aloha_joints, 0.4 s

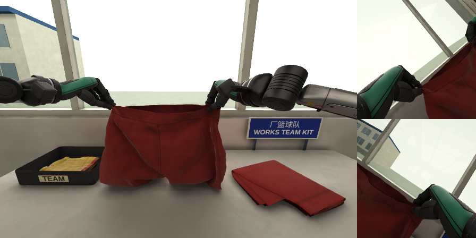R joints 130 52 -90 104 -130 42 -119, 675 -104 1138, 64 27 -72, 70 18 69, 0, tips 16 43 125, 22 55 127, 5 51 127, -13 47 122, -28 49 109. L joints 86 55 -33 97 76 -47 5, 676 225 1146, 64 -35 -69, -61 32 -73, 0, tips 15 -41 125, 23 -53 126, 2 -47 124, -12 -47 122, -28 -49 109. Torso joints 130. Base. Head 0 -2. Camera 226 0 1213, 97 0 -25, 0 -100 0
[1.504, 0.964, -0.576, 1.694, 1.319, -0.821, 0.082, 0.00, 0.015, -0.041, 0.125, 0.023, -0.053, 0.126, 0.002, -0.047, 0.124, -0.012, -0.047, 0.122, -0.028, -0.049, 0.109, 2.267, 0.903, -1.568, 1.819, -2.267, 0.739, -2.069, 0.00, 0.016, 0.043, 0.125, 0.022, 0.055, 0.127, 0.005, 0.051, 0.127, -0.013, 0.047, 0.122, -0.028, 0.049, 0.109, 0.130, 0.000, 0.000, 0.000, -0.001, -0.036]

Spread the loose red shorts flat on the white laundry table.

[1.439, 1.038, -0.556, 1.790, 1.324, -0.819, 0.133, 0.00, 0.020, -0.077, 0.106, 0.018, -0.028, 0.115, 0.005, -0.039, 0.120, -0.012, -0.047, 0.122, -0.028, -0.049, 0.109, 2.260, 0.948, -1.567, 1.908, -2.265, 0.783, -2.042, 0.00, 0.020, 0.080, 0.105, 0.019, 0.030, 0.116, 0.005, 0.038, 0.119, -0.013, 0.047, 0.122, -0.027, 0.049, 0.109, 0.130, 0.000, 0.000, 0.000, -0.001, -0.034]
